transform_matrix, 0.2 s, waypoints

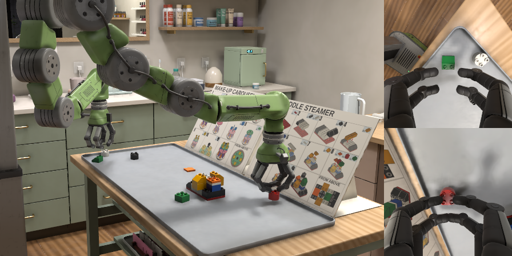R 629 -198 856, 1 0 -100, -97 23 -1, 16, tips 18 -16 132, 18 16 131, -18 6 130, -18 -5 130. L 318 432 879, 1 0 -100, 76 65 0, 32, tips 19 24 130, 18 -24 130, -18 -24 131, -18 24 131. Base. Camera -249 -1289 1348, 48 85 -21, 87 -49 0
right matrix: -0.234 -0.972 0.007 0.629 -0.972 0.234 0.001 -0.198 -0.002 -0.007 -1.000 0.856; gripper: 0.016; thumb: 0.018 -0.016 0.132; index: 0.018 0.016 0.131; middle: -0.018 0.006 0.130; ring: -0.018 -0.005 0.130
left matrix: -0.653 0.758 0.005 0.318 0.758 0.653 -0.005 0.432 -0.007 0.001 -1.000 0.879; gripper: 0.032; thumb: 0.019 0.024 0.130; index: 0.018 -0.024 0.130; middle: -0.018 -0.024 0.131; ring: -0.018 0.024 0.131
base: 0.000 0.000 0.000

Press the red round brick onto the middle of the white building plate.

right matrix: -0.342 -0.940 0.006 0.618 -0.940 0.342 -0.001 -0.184 -0.002 -0.006 -1.000 0.870; gripper: 0.001; thumb: 0.018 -0.007 0.126; index: 0.018 0.002 0.123; middle: -0.018 -0.006 0.122; ring: -0.018 0.007 0.122
left thumb: 0.019 0.025 0.130; index: 0.018 -0.025 0.130
